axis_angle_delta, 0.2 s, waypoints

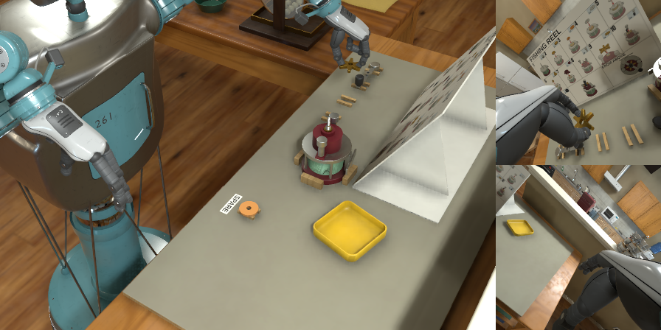R 433 -305 316, 0 0 -100, 100 0 0, 96, tips 15 -12 123, 21 106 124, 4 106 125. L 505 413 145, 0 0 -100, -94 -35 0, 11, tips 16 -31 123, 16 -70 125, 6 -45 63. Base. Camera 993 -702 944, -42 60 -68, 83 55 -3

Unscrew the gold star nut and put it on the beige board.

right position: 0.0 0.0 0.0; rotation: -0.95 0.00 -0.31 0.1; thumb: 0.0 0.0 0.0
left position: -0.5 1.9 -4.8; rotation: -0.01 0.00 -1.00 10.8; gripper: 0.0; thumb: 0.1 -0.9 -0.3; index: 0.1 0.8 -0.2; middle: 0.0 0.0 0.0
base: 0.0 0.0 0.0
